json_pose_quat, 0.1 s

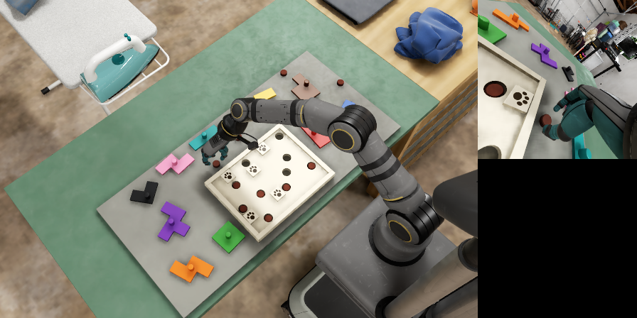R 573 197 42, -1 0 -100, 34 94 0, 18, tips 12 18 104, 13 61 106, 5 36 62. Base. Camera 4 559 1323, 36 -29 -89, -66 -75 -3
{"arm": {"position": [0.573, 0.197, 0.042], "rotation": [0.003, -0.174, -0.985, 0.001], "gripper": 0.018, "thumb": [0.012, 0.018, 0.104], "index": [0.013, 0.061, 0.106], "middle": [0.005, 0.036, 0.062]}, "base": [0.000, 0.000, 0.000]}

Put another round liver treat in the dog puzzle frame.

{"arm": {"position": [0.573, 0.197, 0.040], "rotation": [0.002, -0.174, -0.985, 0.000], "index": [0.013, 0.060, 0.106], "middle": [0.005, 0.037, 0.062]}}
